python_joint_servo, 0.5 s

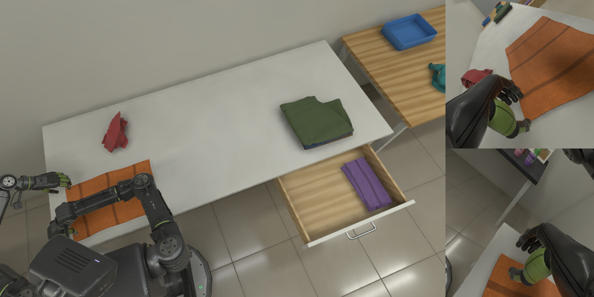R joints 71 -8 -85 91 68 -62 5, 298 234 862, -2 -3 -100, -4 100 -3, 41, tips 14 19 124, 21 75 125, 4 75 125, -12 76 122, -27 77 109. L joints 69 49 -71 72 115 -74 -73, 523 243 857, 0 -7 -100, -4 100 -7, 42, tips 15 -18 124, 21 -75 125, 4 -75 125, -13 -76 122, -28 -78 109. Torso joints 374. Base. Camera -84 -364 2066, 41 -13 -90, -33 -94 -2
right.servo_j([1.232, -0.131, -1.492, 1.596, 1.194, -1.078, 0.096])
right.gripper.move(0.041)
right.move_thumb(0.014, 0.019, 0.124)
right.move_index(0.021, 0.075, 0.125)
right.move_middle(0.004, 0.075, 0.125)
right.move_ring(-0.012, 0.076, 0.122)
right.move_little(-0.027, 0.077, 0.109)
left.servo_j([1.207, 0.851, -1.240, 1.253, 2.005, -1.289, -1.268])
left.gripper.move(0.042)
left.move_thumb(0.015, -0.018, 0.124)
left.move_index(0.021, -0.075, 0.125)
left.move_middle(0.004, -0.075, 0.125)
left.move_ring(-0.013, -0.076, 0.122)
left.move_little(-0.028, -0.078, 0.109)
torso.move(0.374)
base.move(0.000, 0.000, 0.000)

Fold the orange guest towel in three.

right.servo_j([1.175, -0.104, -1.533, 1.572, 1.172, -1.024, 0.046])
right.move_thumb(0.015, 0.018, 0.124)
right.move_ring(-0.012, 0.075, 0.122)
right.move_little(-0.027, 0.078, 0.109)
left.servo_j([1.145, 0.834, -1.240, 1.232, 1.990, -1.241, -1.312])
left.move_ring(-0.012, -0.076, 0.122)
torso.move(0.375)
